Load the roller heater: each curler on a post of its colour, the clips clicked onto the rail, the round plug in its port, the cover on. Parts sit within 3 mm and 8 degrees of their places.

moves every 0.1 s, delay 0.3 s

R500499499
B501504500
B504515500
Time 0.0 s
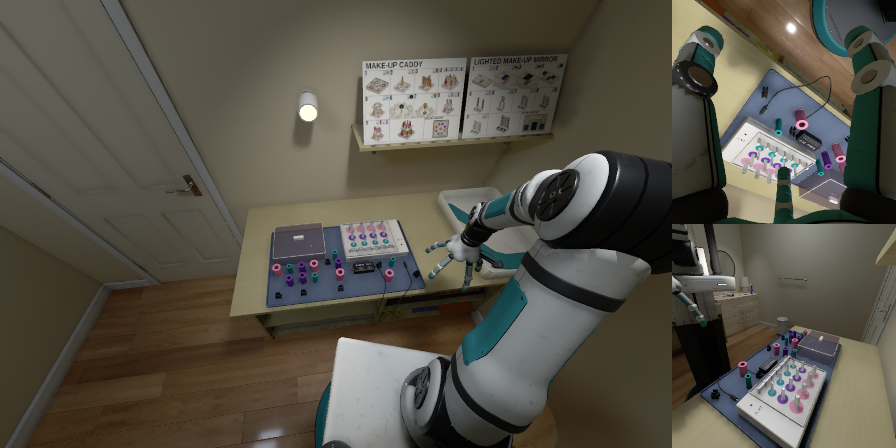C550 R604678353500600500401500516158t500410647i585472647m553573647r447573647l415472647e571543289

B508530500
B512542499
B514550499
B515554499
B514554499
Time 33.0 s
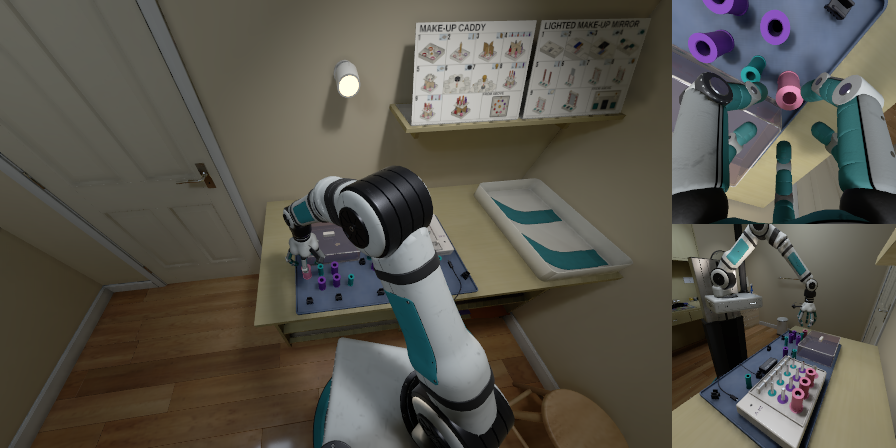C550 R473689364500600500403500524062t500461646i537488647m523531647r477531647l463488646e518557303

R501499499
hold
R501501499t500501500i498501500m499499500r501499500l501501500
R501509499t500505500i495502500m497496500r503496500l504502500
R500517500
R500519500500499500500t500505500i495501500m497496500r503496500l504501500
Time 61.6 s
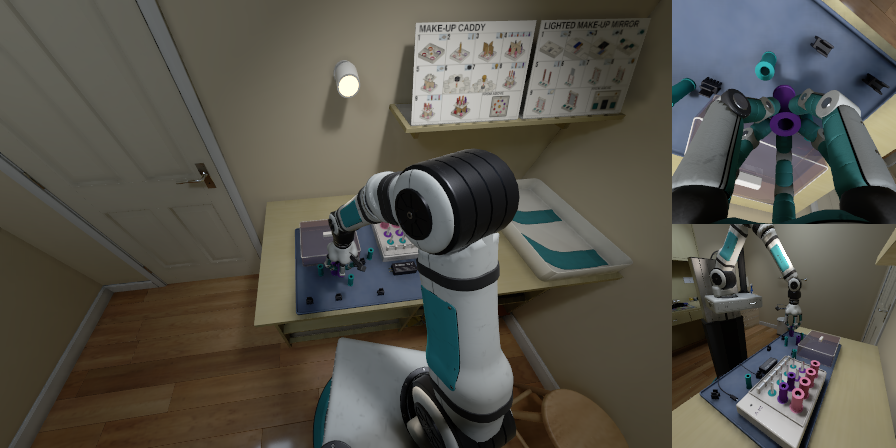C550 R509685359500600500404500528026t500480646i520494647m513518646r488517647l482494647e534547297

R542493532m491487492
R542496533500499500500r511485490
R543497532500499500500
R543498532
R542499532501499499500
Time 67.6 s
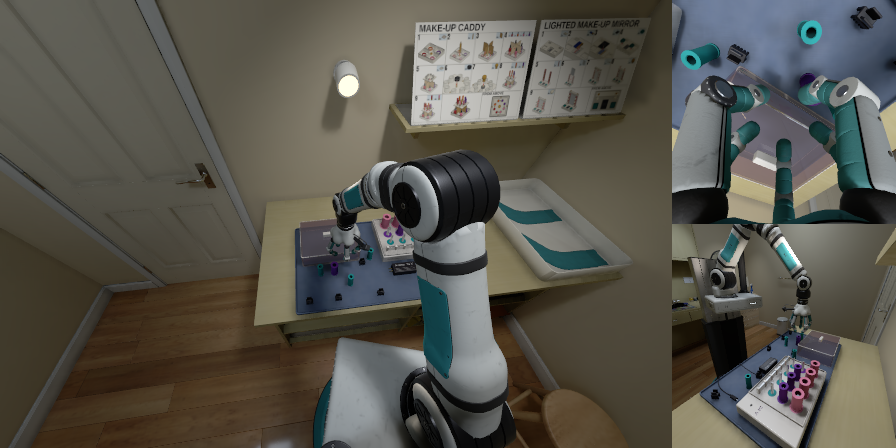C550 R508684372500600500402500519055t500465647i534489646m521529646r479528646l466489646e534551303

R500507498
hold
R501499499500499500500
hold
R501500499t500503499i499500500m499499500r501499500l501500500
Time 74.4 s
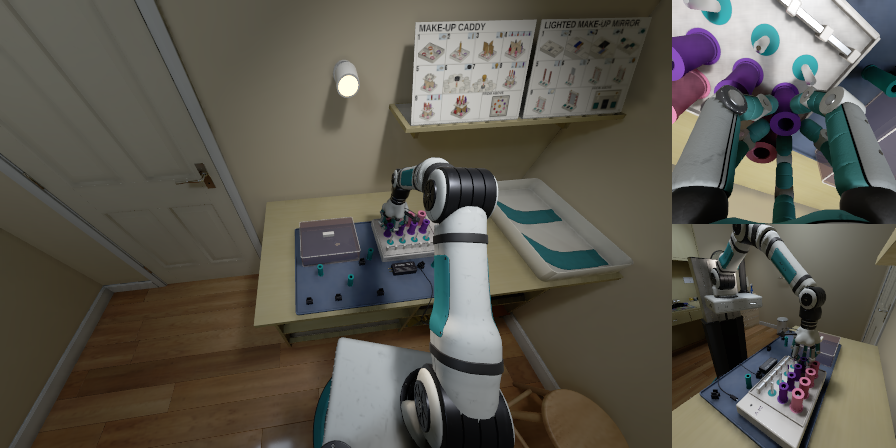C550 R562690411500600500403500523036t500475646i524492646m516521646r485521646l476492646e557572326

R482488478500519500500
R479493475500524500500m500499500
R478496474500527500500
R478499473500528500500
R478501473500528500500
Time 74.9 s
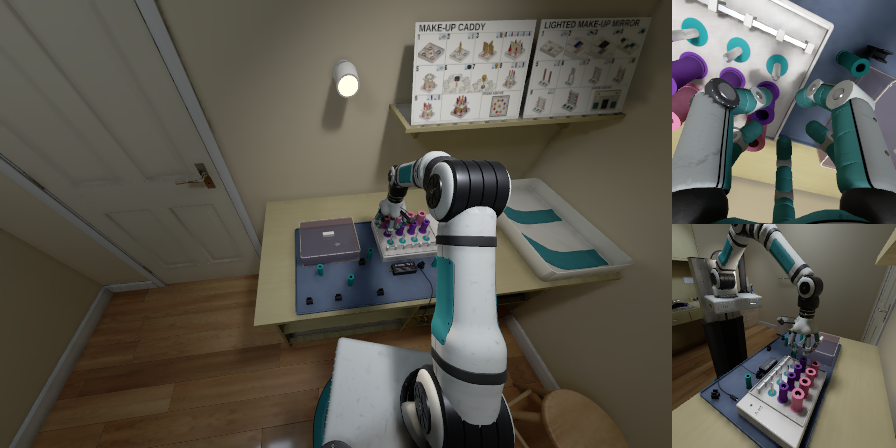C550 R556683404500600500411500546049t500468647i530490646m519527647r481526647l470490647e555564320

R479505474500527500500
R480509476500526501500
R484514481500521501500
R490516487500516500500
R495514493500510500500
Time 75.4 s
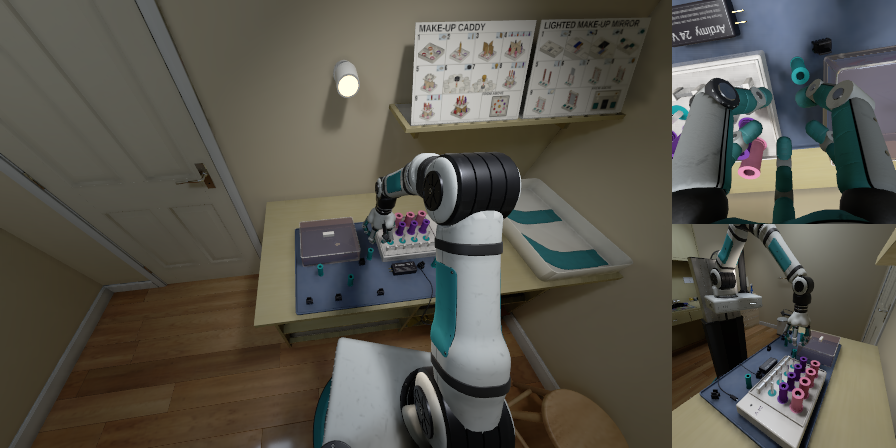C550 R543684390501600500446500584048t500468647i530490646m519526647r481526647l470490647e549556313

R499510496500506500500
hold
R501500499
hold
hold
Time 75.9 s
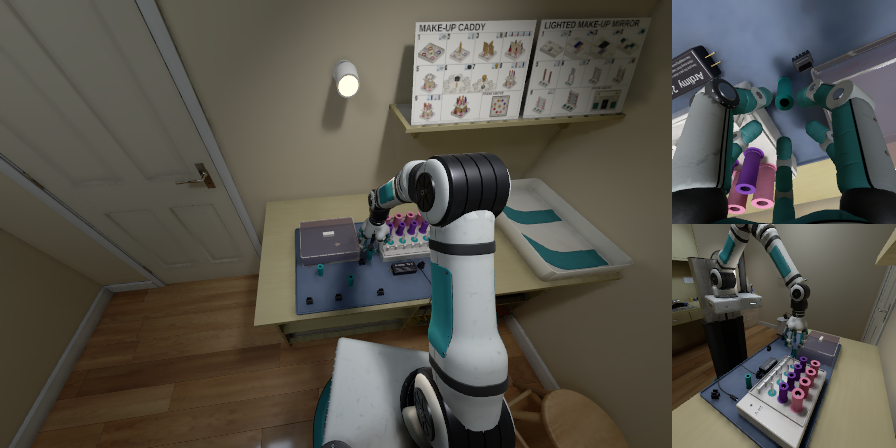C550 R539692386501600500467500594048t500468647i530490646m519526647r481526647l470490647e547557313

R501509499t500502500i499500500m498498500r501498500l502501500
R501519499500500501500t500505500i496501500m497496500r503495500l505502500
R501521499t500505500m497496500
R501518499t500505500i496501500m497495500r504495500l505502500
R500512499t500505500i496502500m497495500r504495500l505502500
R500507499t500505500i496502500m497495500r504495500l505501500
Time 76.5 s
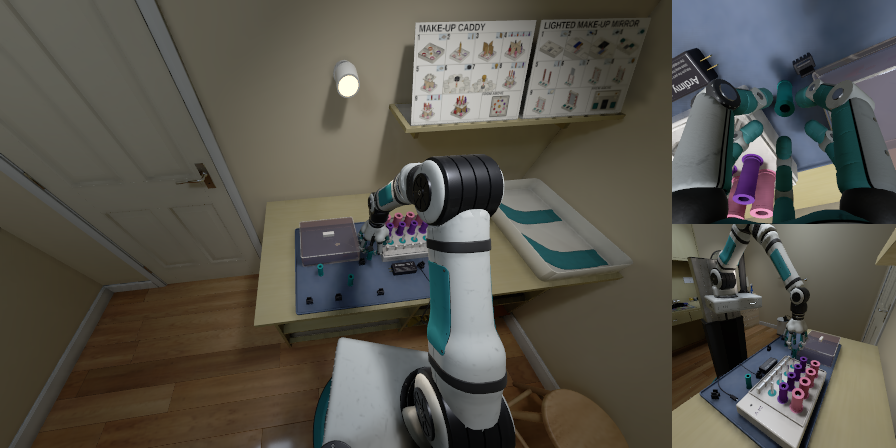C550 R539696386500600500467500594045t500470647i529490646m518524647r482525647l471491647e547559316

R501503499t500505500i496502501m496495500r504495500l505501500
R501501498t500505500i495501500m496495500r504495500l505501500
R501500498t500505500i495501500m496495500r504495500l505502500
R501500499t500505500i494502500m496495500r504495500l505502500
R501499499t500501500i495502500m497497499r501498499l506502500
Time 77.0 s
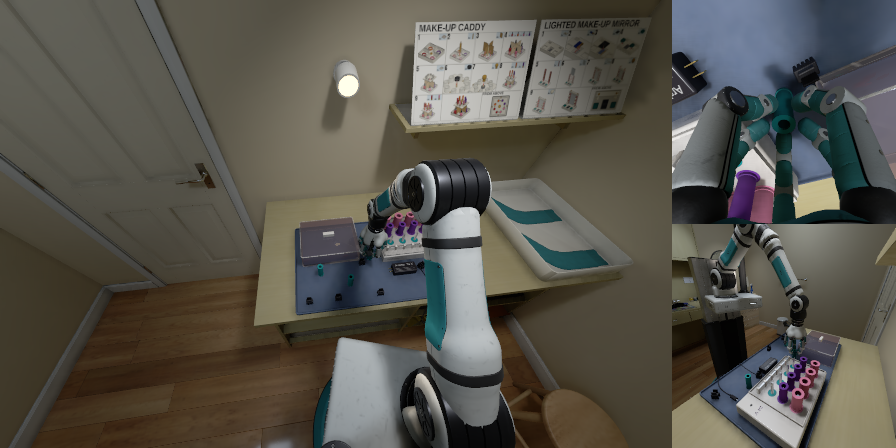C550 R539703386500600500467500594028t500477647i524493647m514518647r487518647l478493647e546563319

R501497499i495502500m499499499l504501500
R501490499t500505497i495501497m496494496r504494496l505502497
R502481499500501500500t500511495i489503494m492489493r509488493l512504493
R506471500500502500500t500515493i483505489m488483489r513483489l518506488
R512464502500502500500t500515493i482505489m487482488r513483488l519507488
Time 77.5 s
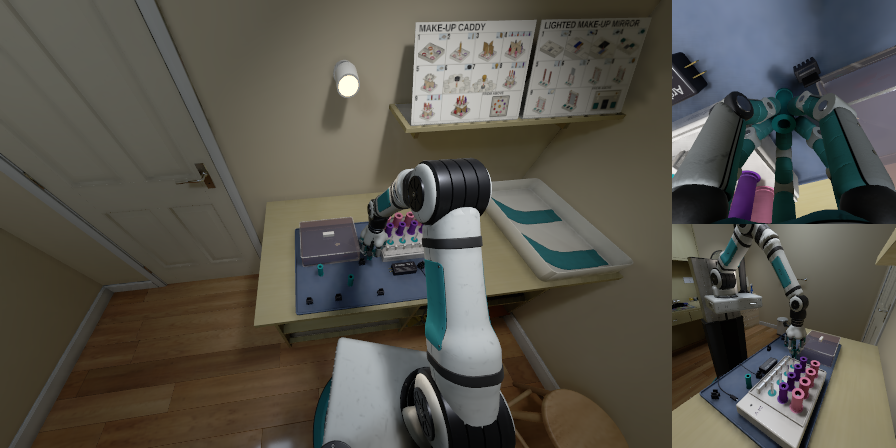C550 R539703386500600500467500594021t500480648i518494648m511515648r489514648l483494648e546563319

R522461506500503500500m488483488
R532463509500504500500
R541471511500504500500t500514492
R547479513500504500500
R550487513500504500500
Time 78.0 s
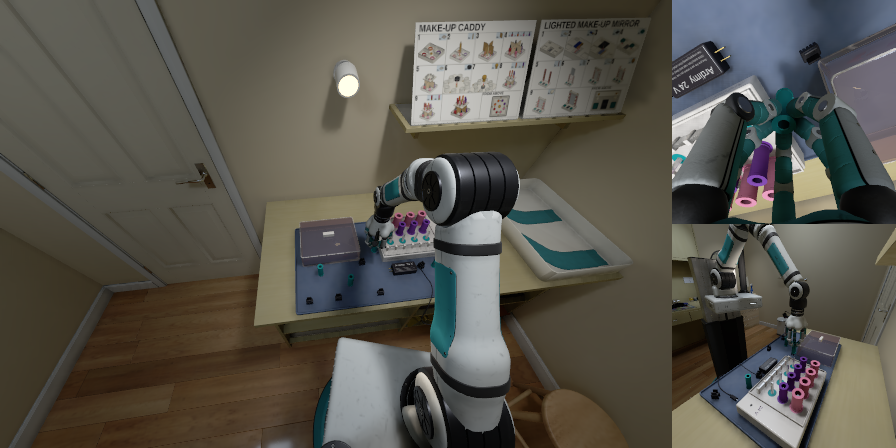C550 R545687387500600500470500595017t500483647i517495646m510513647r490513647l484494647e550555312

R550493513500505500500
R551496514500505499500
R551498514500504499500
R551499514500504500500
R550500513500504500500l517508489
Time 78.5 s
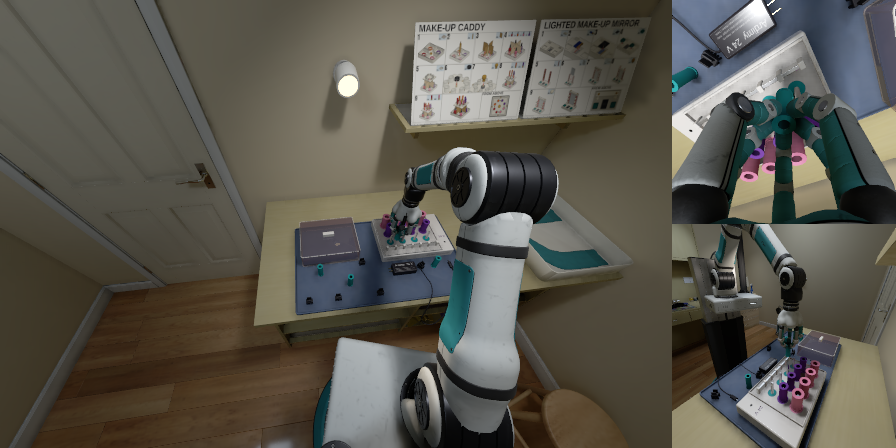C550 R569677395499600500478500598017t500483647i517495646m510513647r490513647l484494647e560555312

R545500511500503499500
R537499509501502499500
R526498507
R517499504500501500500
R508500502
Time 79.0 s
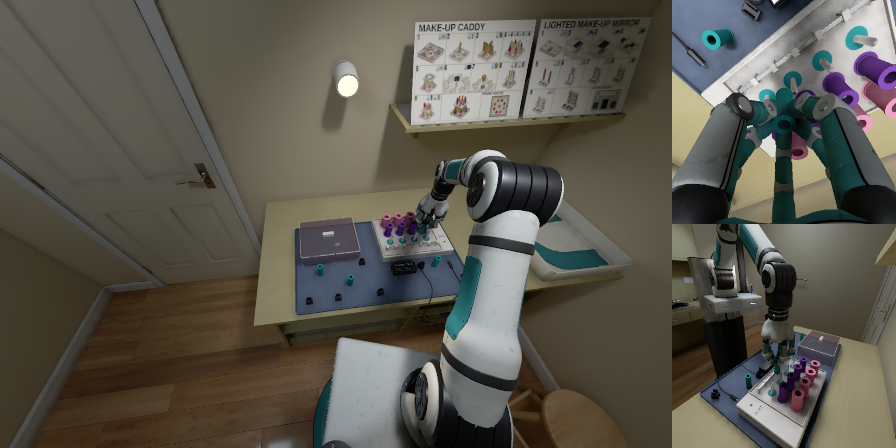C550 R596677402500600499486501599017t500483647i517495646m510513647r490513647l484495647e571564317

R503499500m489483489r513485489
hold
hold
hold
hold
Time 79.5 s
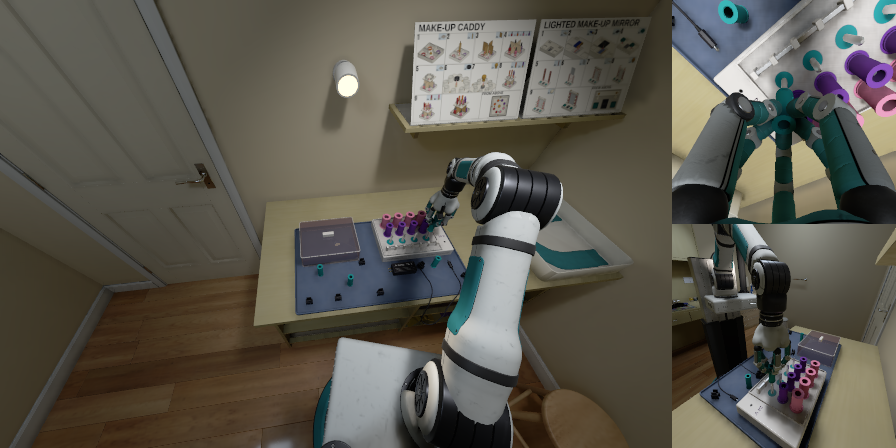C550 R604677405499600500487500599017t500483647i517495646m510513647r490513647l484495647e575567319

hold
R499499499
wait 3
R500502499
R500506499500500499500
R501510499
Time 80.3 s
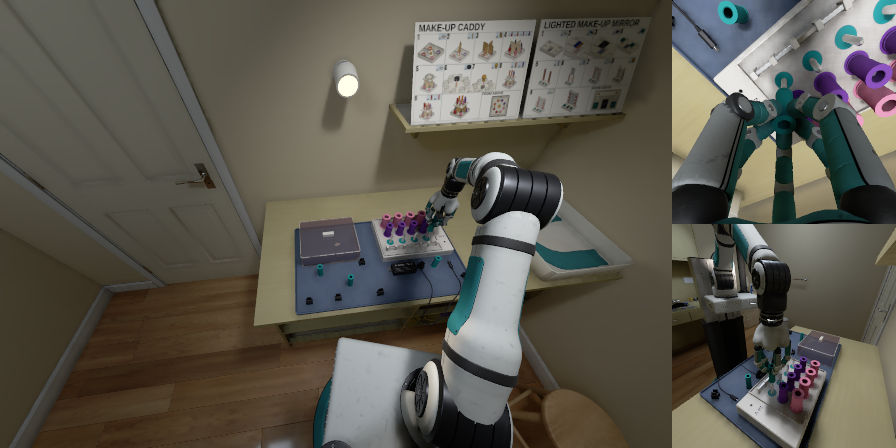C550 R604677405500600500487500599017t500483647i517495646m510514647r491513647l484495647e575567319

R501512499
R500516499
R500520499
R500521499
R500517499i482504490m489482488l517508489
